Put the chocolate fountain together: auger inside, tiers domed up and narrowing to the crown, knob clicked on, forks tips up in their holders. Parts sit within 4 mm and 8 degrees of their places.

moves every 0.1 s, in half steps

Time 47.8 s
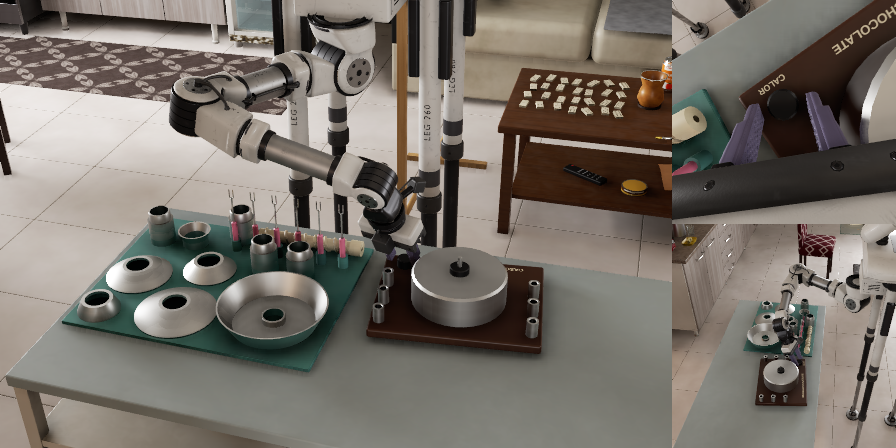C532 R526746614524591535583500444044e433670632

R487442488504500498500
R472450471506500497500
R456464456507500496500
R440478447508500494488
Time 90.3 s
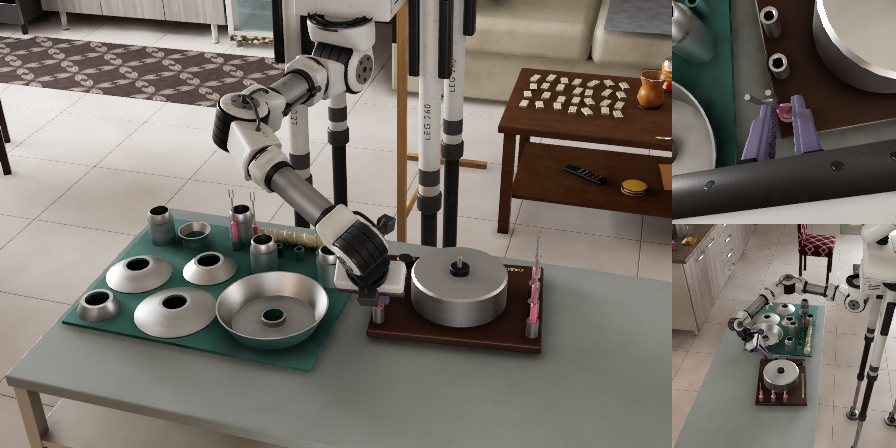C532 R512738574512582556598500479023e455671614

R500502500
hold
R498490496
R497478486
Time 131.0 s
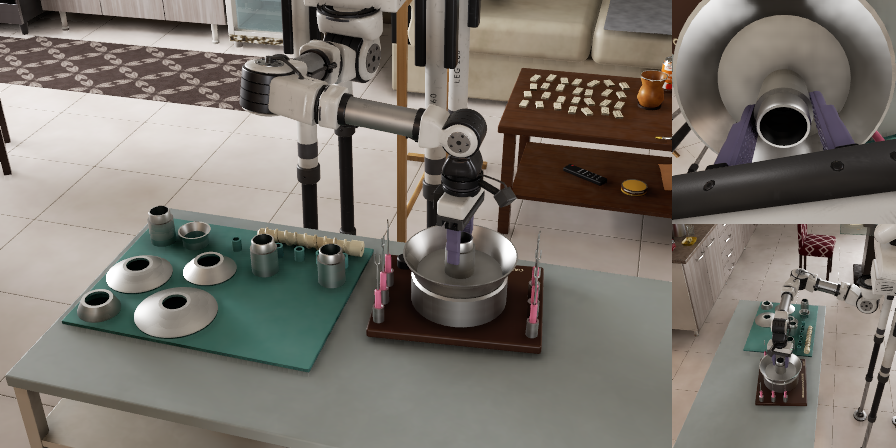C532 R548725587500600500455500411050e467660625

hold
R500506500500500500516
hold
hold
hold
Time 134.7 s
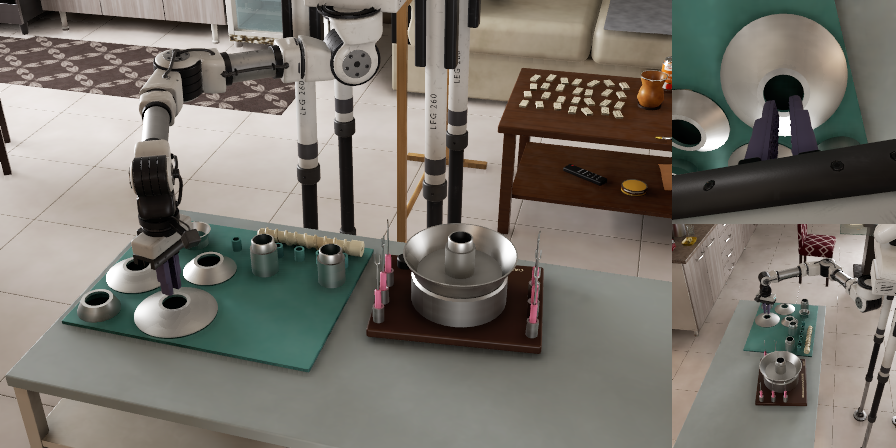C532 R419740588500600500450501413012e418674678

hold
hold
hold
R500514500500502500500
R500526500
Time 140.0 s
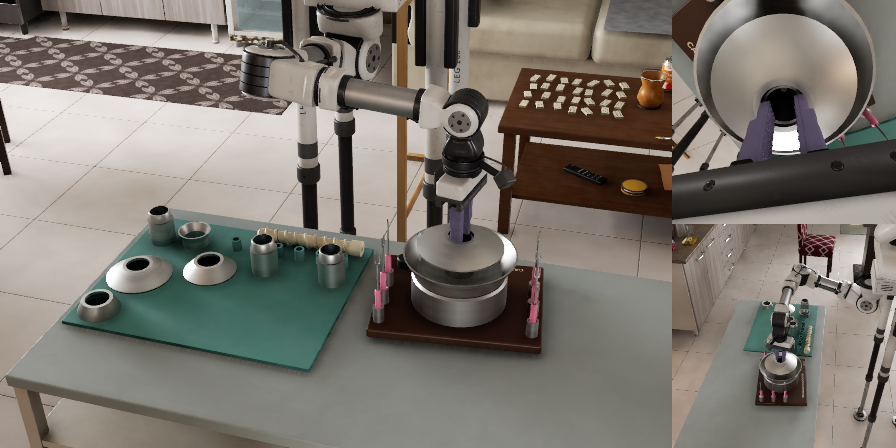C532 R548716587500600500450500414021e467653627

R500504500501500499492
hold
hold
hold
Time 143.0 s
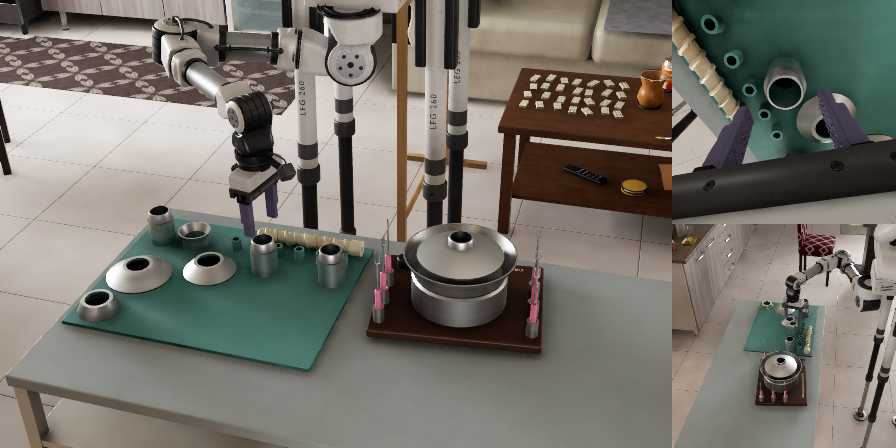C532 R458727620500600500450500414066e415665699

R499520499
R500508500
hold
hold
R500514500
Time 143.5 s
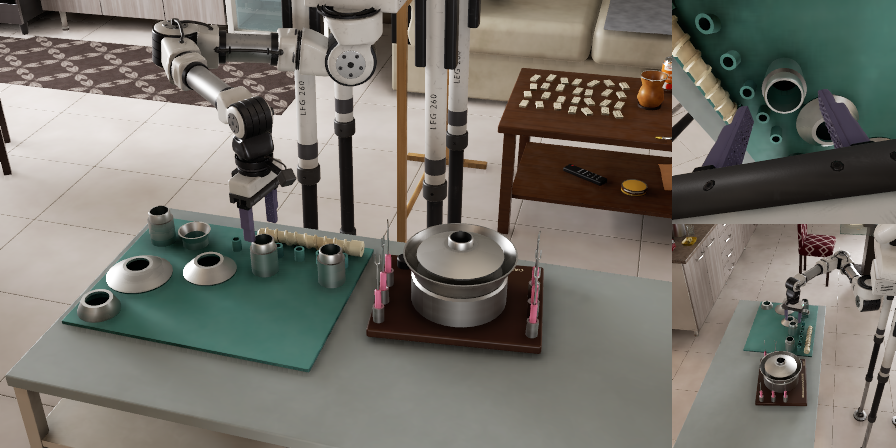C532 R458730620500600500450500414066e415666699

R501528499
R501544499
R500552497
R500550500
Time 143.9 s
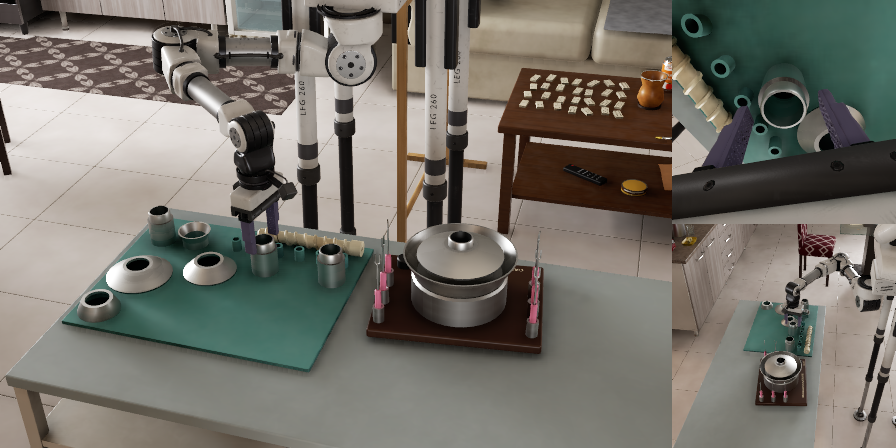C532 R458738619500600500450500414066e414670698

R500536500
R500518500
hold
hold
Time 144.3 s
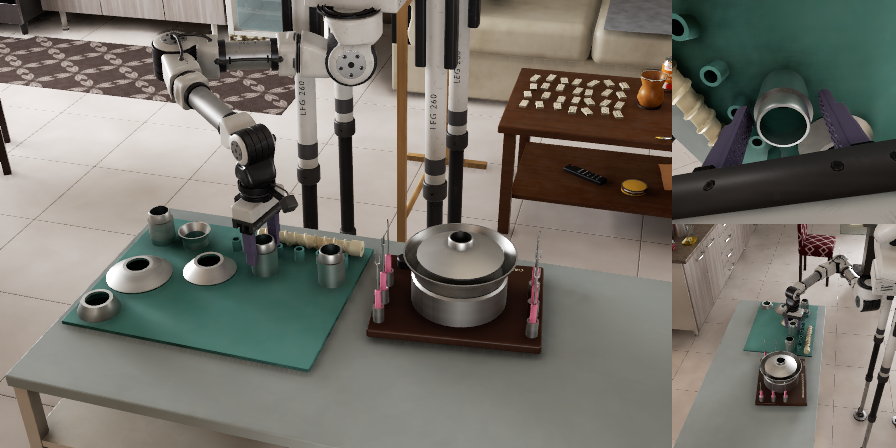C532 R458743620500600500450500414066e414672697

R500500500500500500460
R500502500500500500460
R500502500500500500460
R500500500500500500460
R500500500500500500460
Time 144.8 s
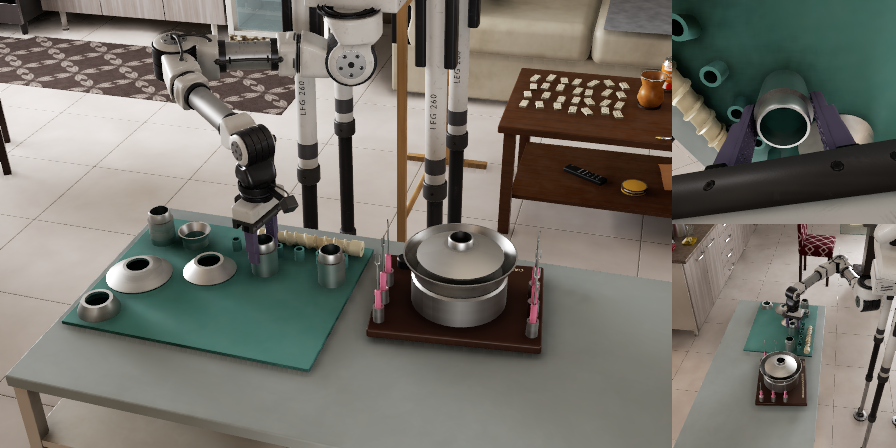C532 R458744620500600500450500414051e414672697

R500500500500500500490
R500500500500500500490
R500500500500500500490
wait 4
R500482500
R501460499
R511434497
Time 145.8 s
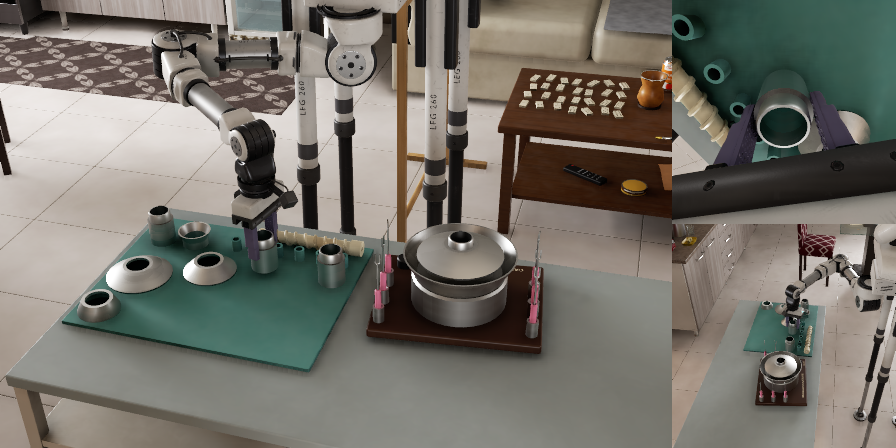C532 R458740619500600500450500414051e414670698

R522416494
R543410486e509460467
R562414478
R578428472
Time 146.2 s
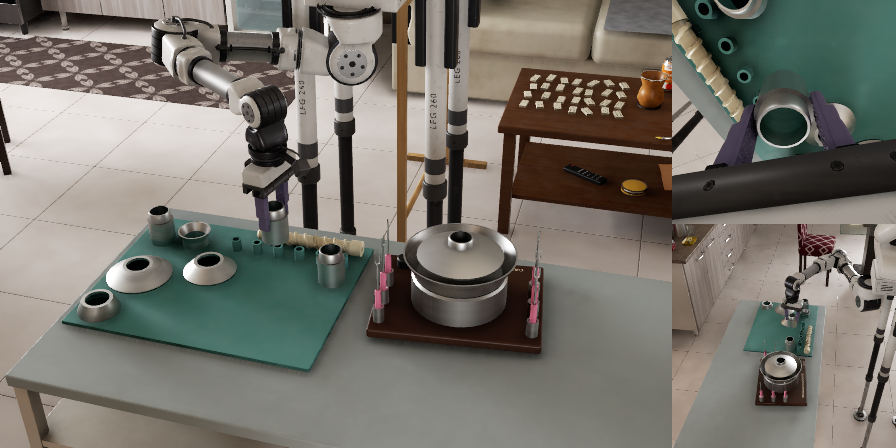C532 R467722616500600500450500414051e416662691

R588438467
R595444466
R595448466
R597454467
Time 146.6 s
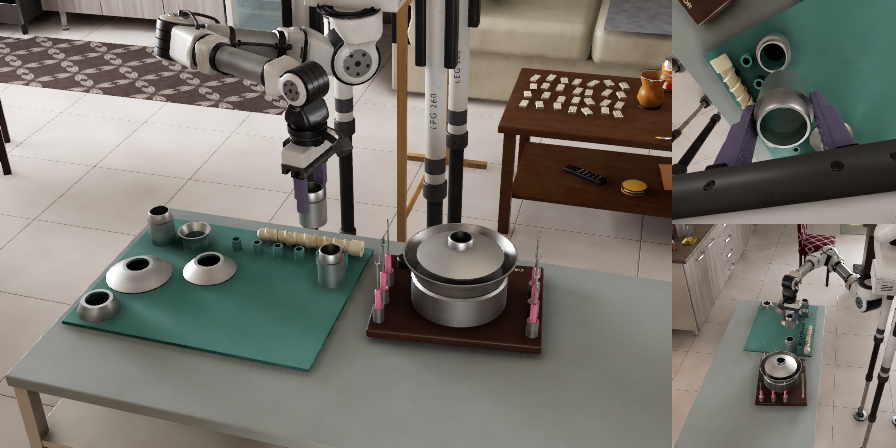C532 R484711610500600500450500414051e423654674

R599460464
R602464464
R602468464
R603474463
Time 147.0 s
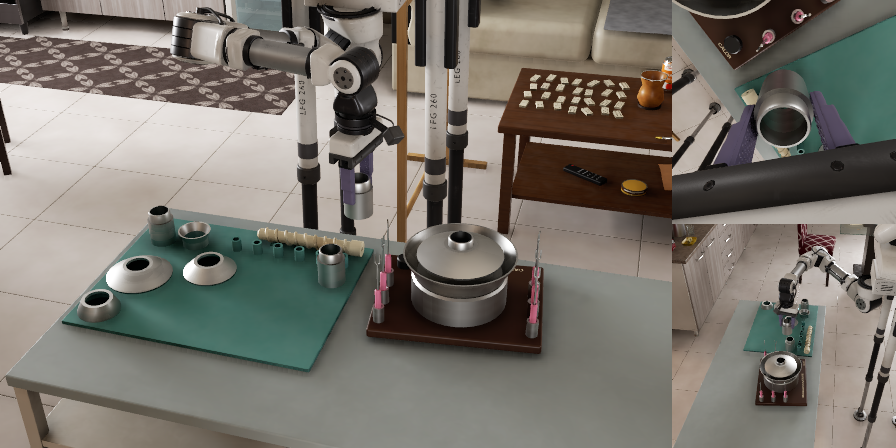C532 R507702602500600500450500414051e435647656

R606480462
R606484462
R606488462
R603494463
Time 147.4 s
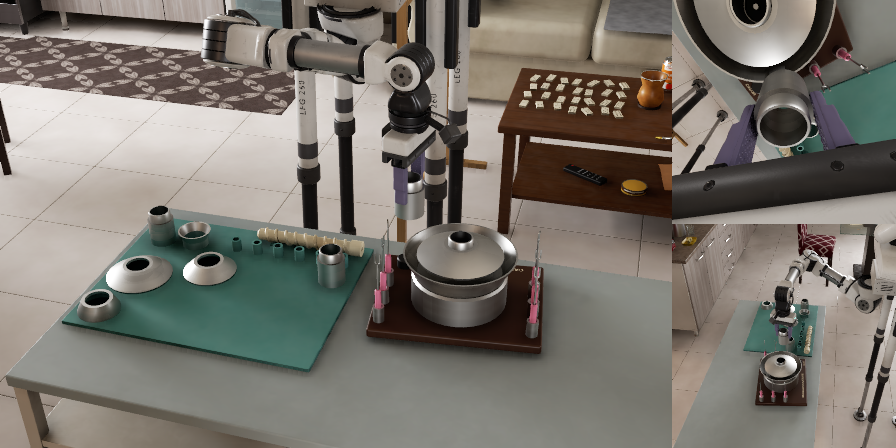C532 R529698594500600500450500414051e452644640

R599500464
R582516470
R559530478
R531536488
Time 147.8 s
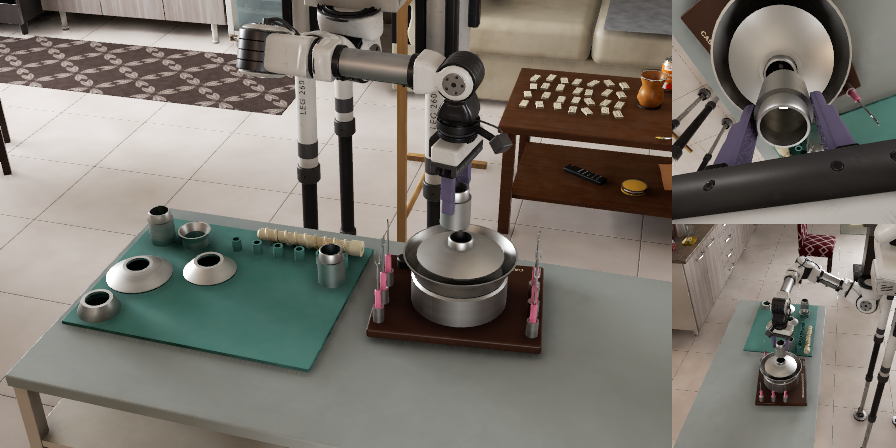C532 R546700588500600500450500414051e467645630

R510532495
R503520500
hold
hold
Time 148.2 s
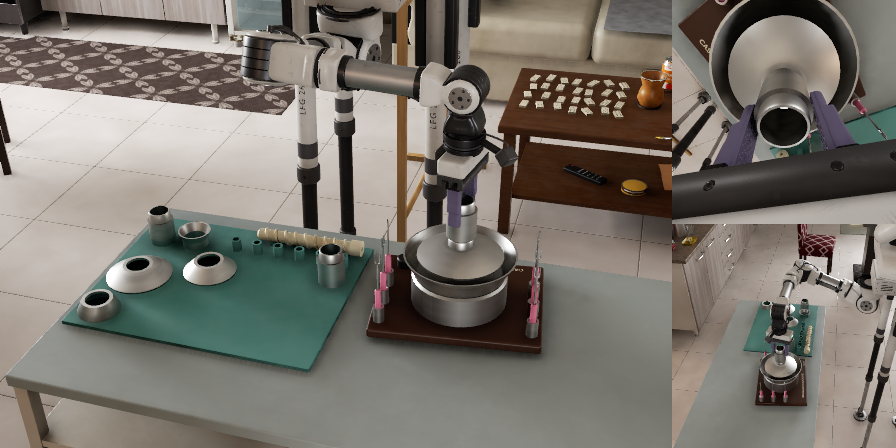C532 R548706587500600500450500414051e468647628

hold
R499502499
R500504500
R500510500
R500514500
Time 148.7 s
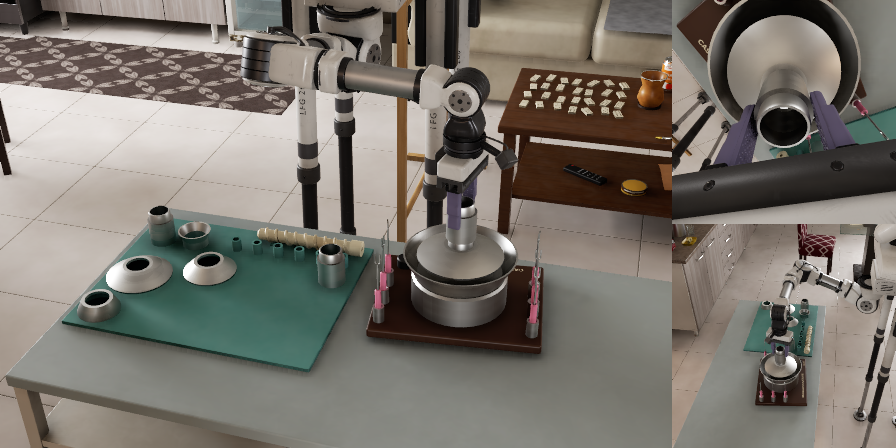C532 R548707587500600500450500414051e468647628

R499522499
R501524499
R501518499
hold
hold
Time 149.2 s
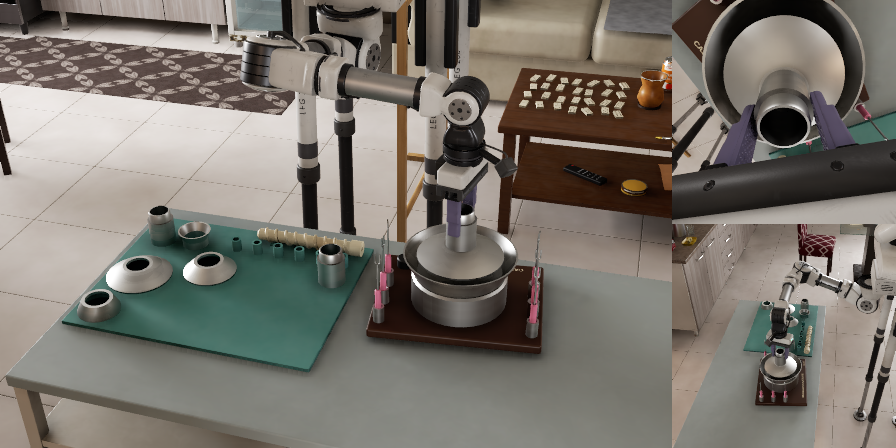C532 R548711586500600500450500414051e468649628

R500506500500500500515
hold
hold
hold
hold
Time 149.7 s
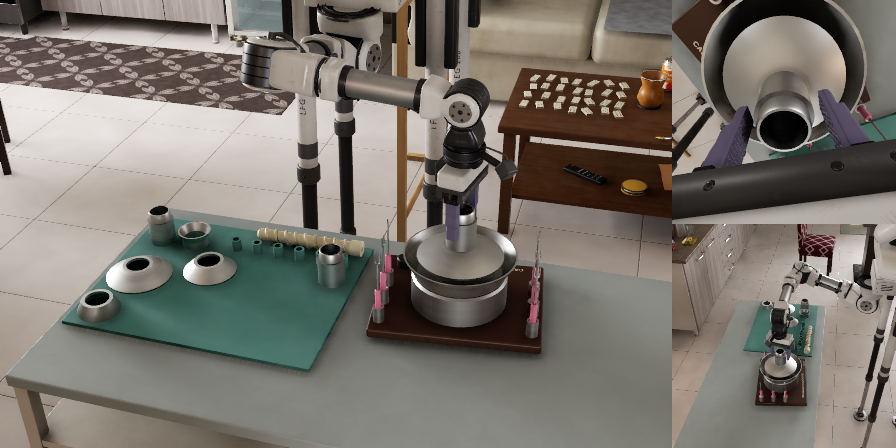C532 R548711586500600500450500413066e468650628

hold
R499490499
R499472499
R497450500
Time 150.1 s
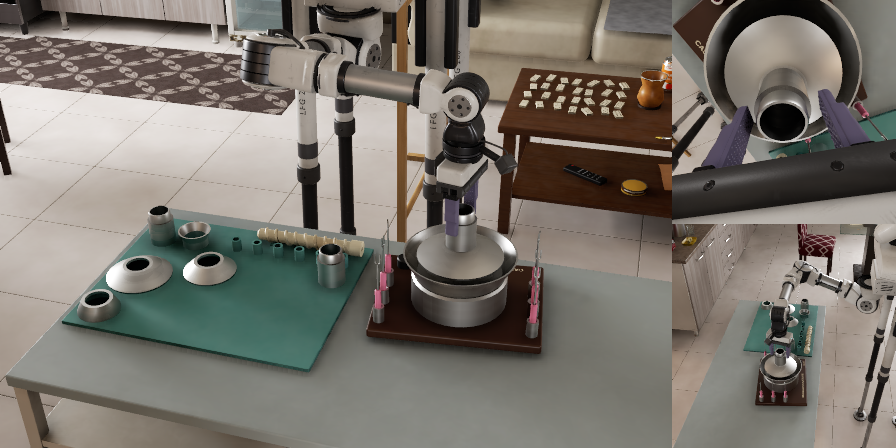C532 R548709586500600500450500414066e468648628

R496428502
R482430505500500500494
R459452508
R431482515501500501488
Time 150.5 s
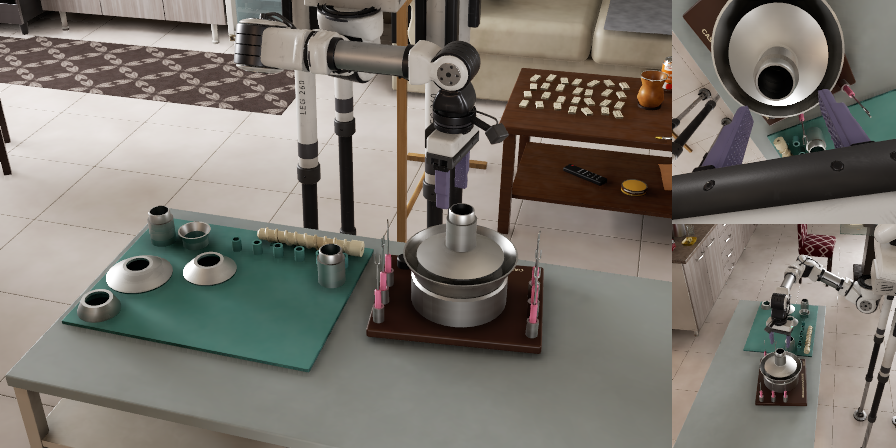C532 R542696588500600500450500414066e465643632

R407504517
R395518522500500500482
R389522522
R389522522500500500493
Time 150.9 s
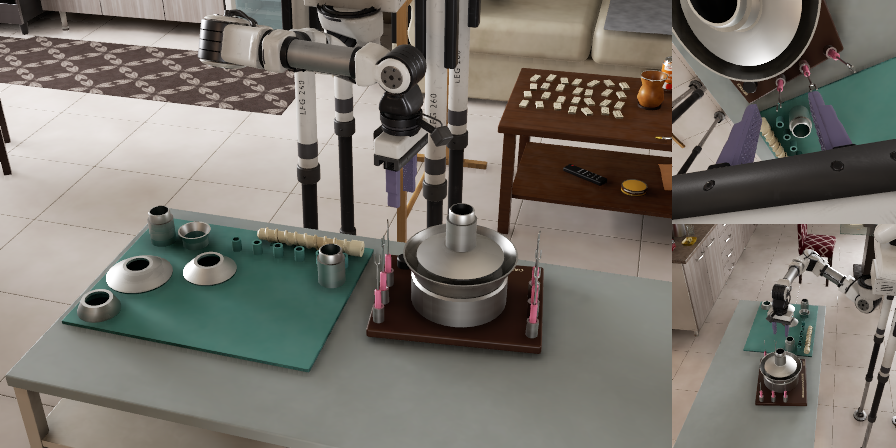C532 R520699592500600499450500414042e448644643

R389520522
R390522524501500501494
R389524522
R389526522500500500494
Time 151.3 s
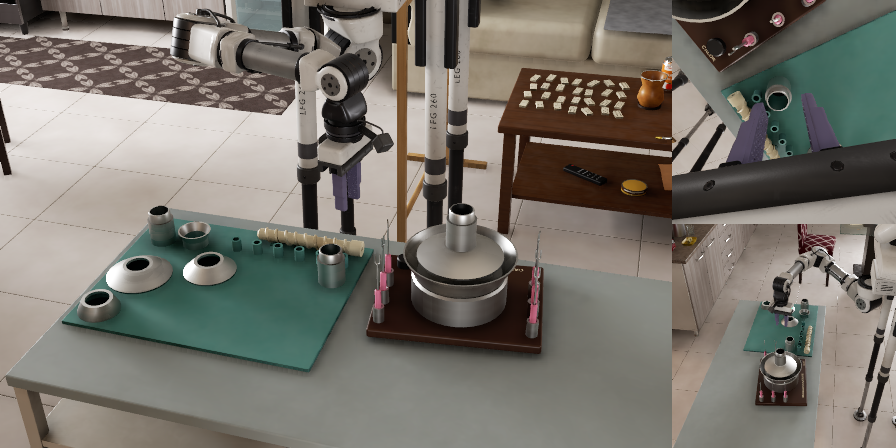C532 R497704597500600500450500414029e433648658

R389526522
R390526524501500501494
R392526522
R392528522500500500493
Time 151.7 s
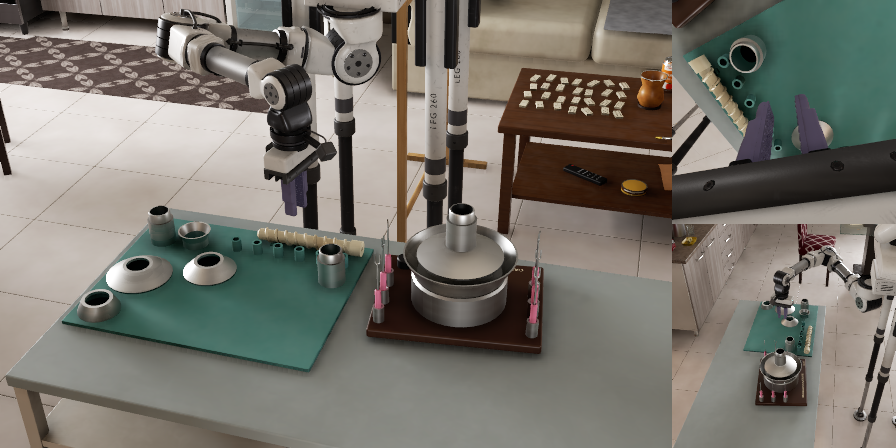C532 R474709602500600500450500413017e423653674

R390528521e467534573
R389528522500500500496
R392530522
R392532522
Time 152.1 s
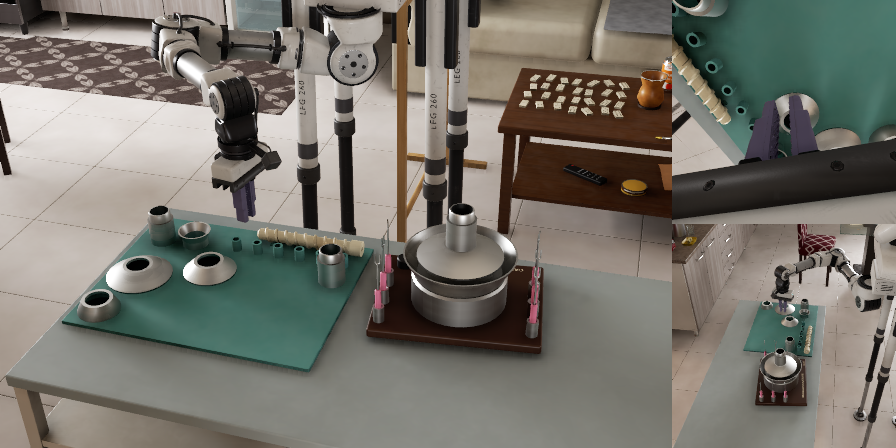C532 R451716607501600500450500413012e417660689

R392532522
R390532521
R392534522
R393534521
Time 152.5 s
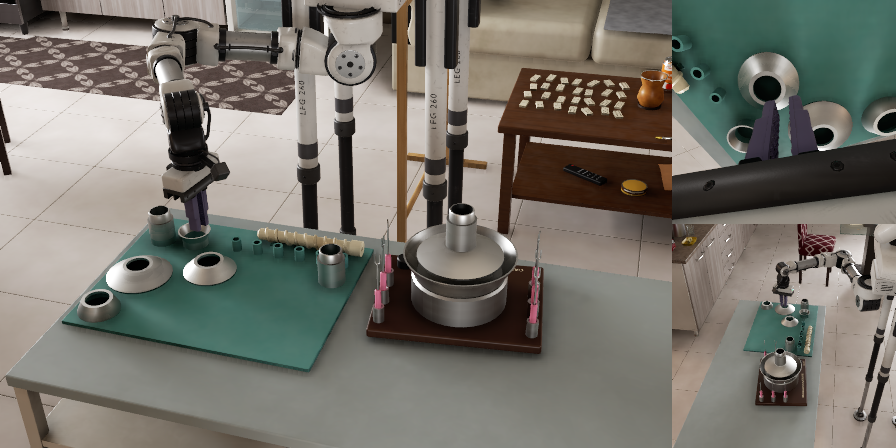C532 R431722611501600500450501413012e415665700

R393534521
R393536521
R392536522
R403540519
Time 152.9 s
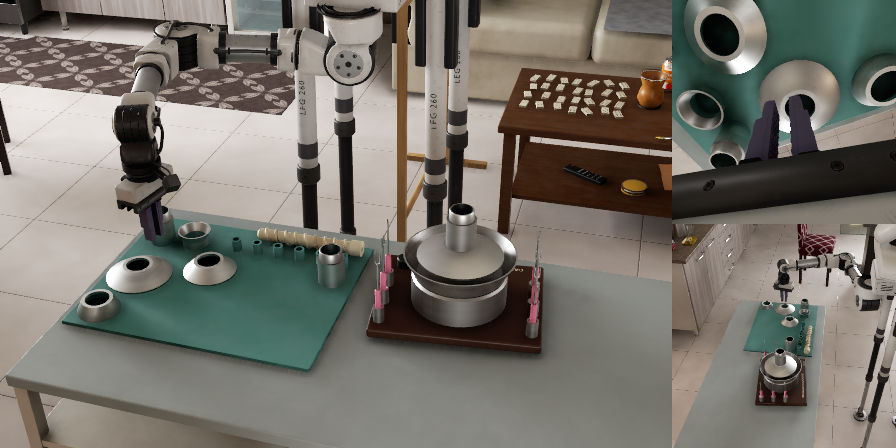C532 R406730617501600500450501413012e414670706

R426548515
R454552509
R477544504
R494528500
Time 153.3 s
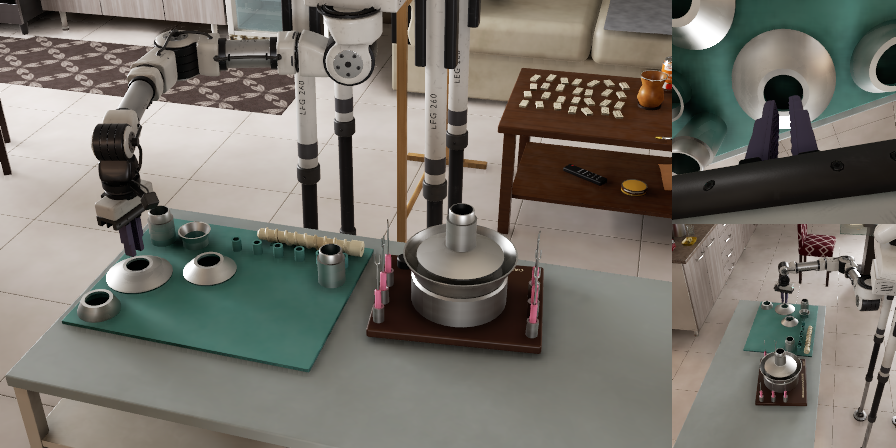C532 R397740619501600500450501413012e414675707

R500514500
hold
R500500500
hold
R500506500
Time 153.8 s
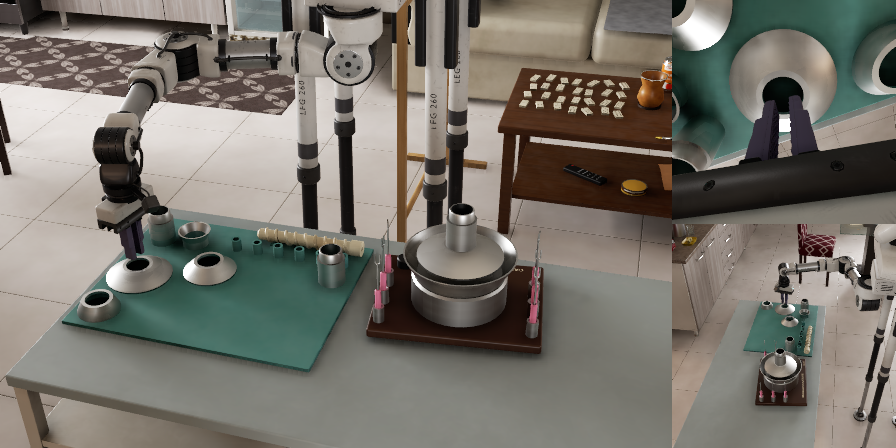C532 R397741619500600500450500413012e414676707

R501520501
R500530503
R499530501
R500522500499502501512
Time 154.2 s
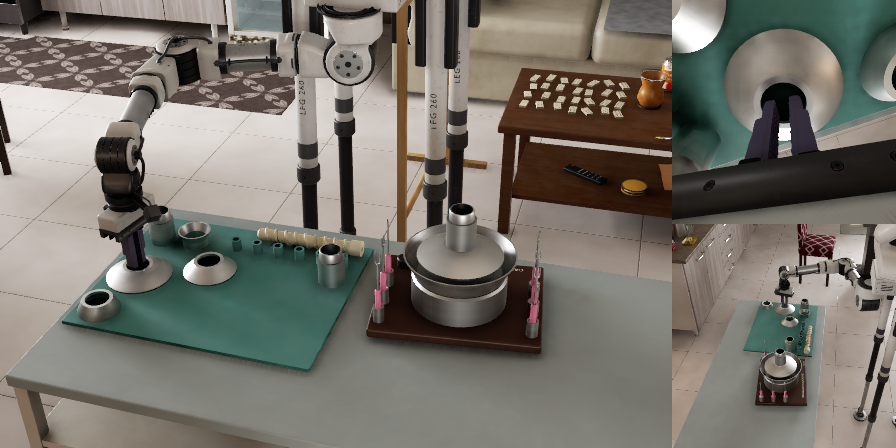C532 R397746619500600500450500413012e414678707

hold
R500504500500500500500
hold
hold
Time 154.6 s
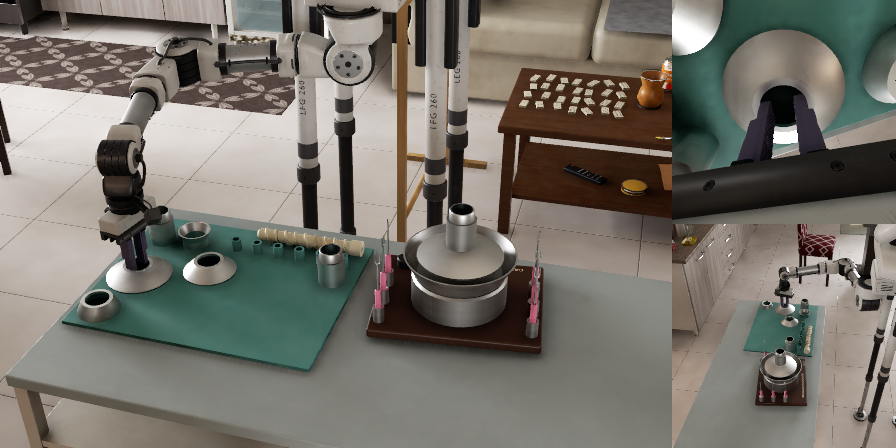C532 R397747619500600500450500414021e414679707

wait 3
R500484500
R503464500
R513436498
R525420496
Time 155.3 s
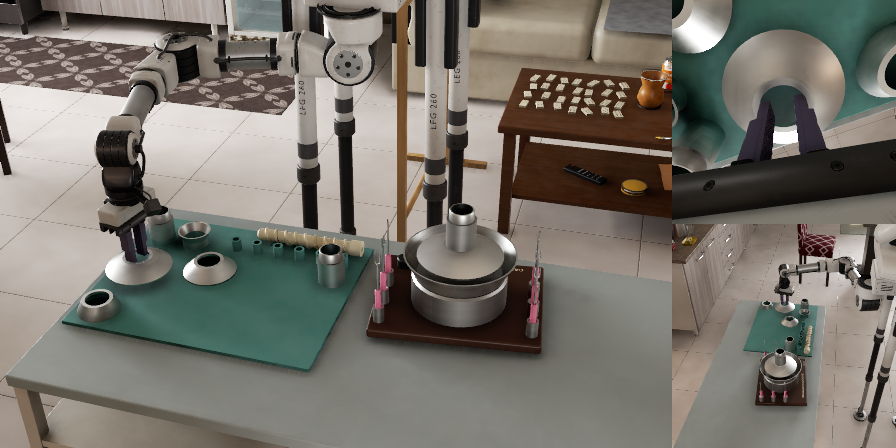C532 R398740619500600500450500414021e414675708

R548418490e501466499
R570428486
R589444481
R597456481
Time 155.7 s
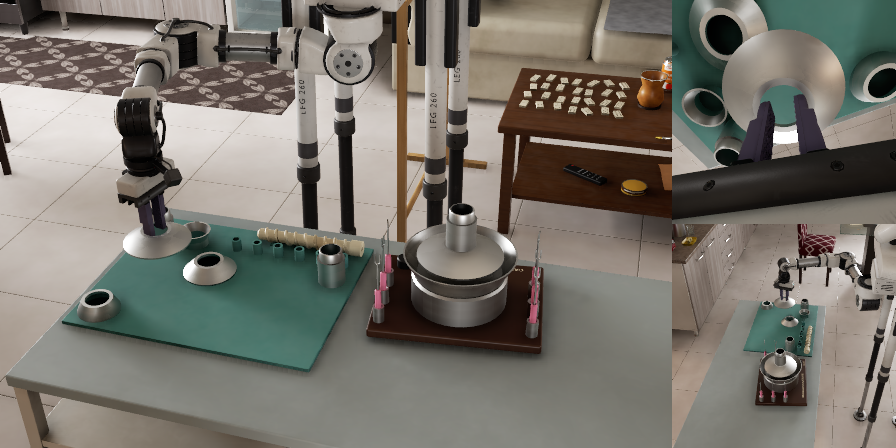C532 R411725616500600500449500414021e414668706

R601464480
R601464480
R603466478
R603466478
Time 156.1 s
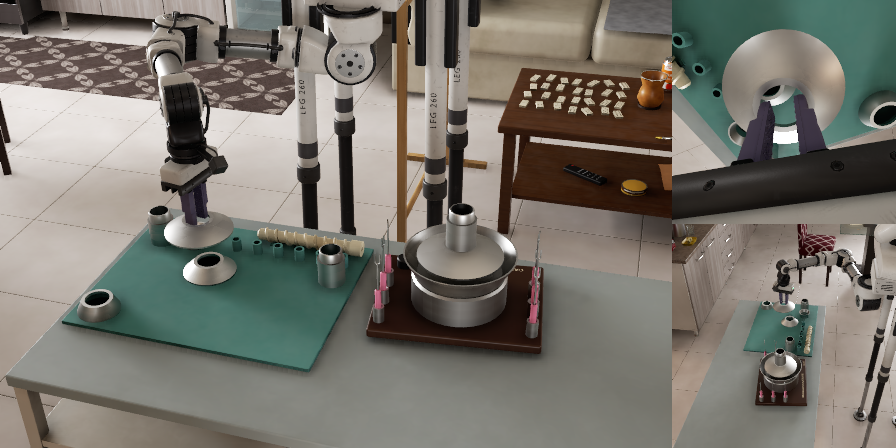C532 R430719612500600500449500414021e415663700

R603466481
R603468481
R601468480
R603470478
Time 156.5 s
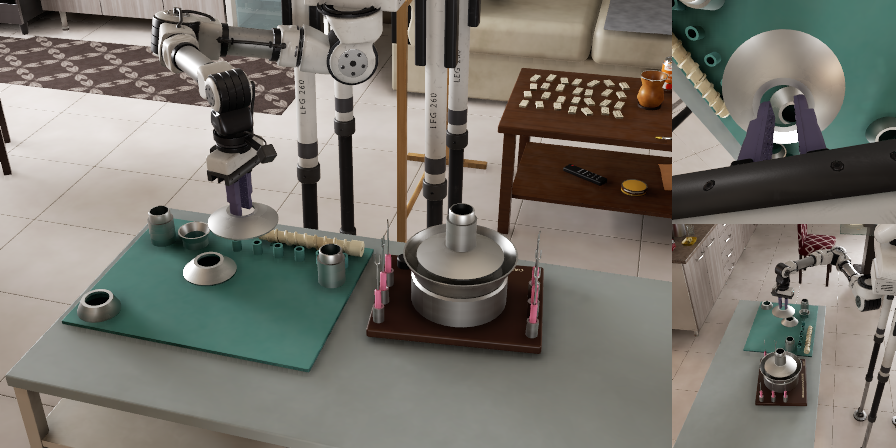C532 R452712607500600500449500414021e417657689

R603470478
R604470479
R604472479
R604472479
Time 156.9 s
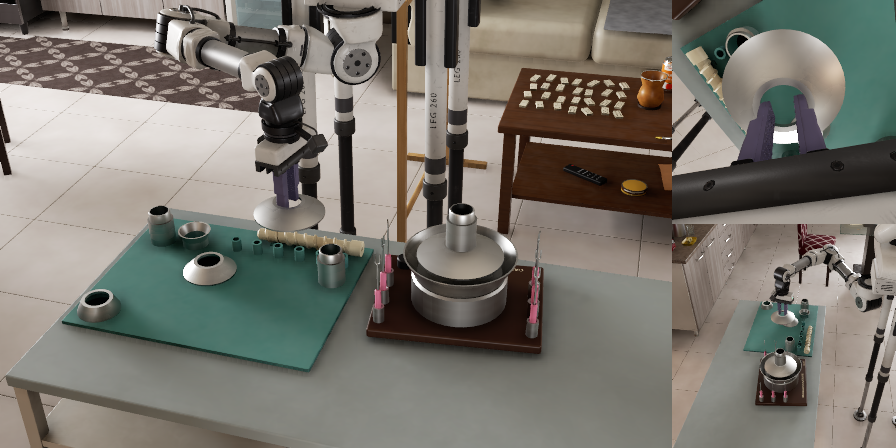C532 R476705602500600500449500414021e423652675

R604472479
R603474478
R603474478
R604476479
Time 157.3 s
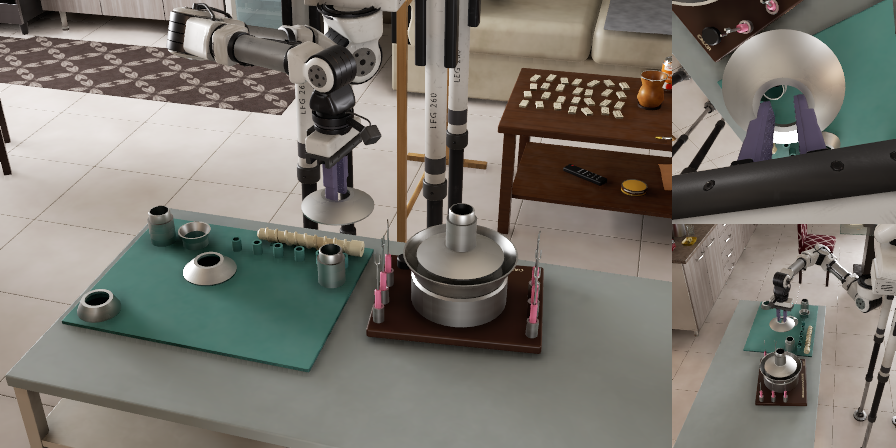C532 R498699597500600500449500414021e432646660

R604476479
R604476479e568488430
R605476478e570514423
R605478478e574516427
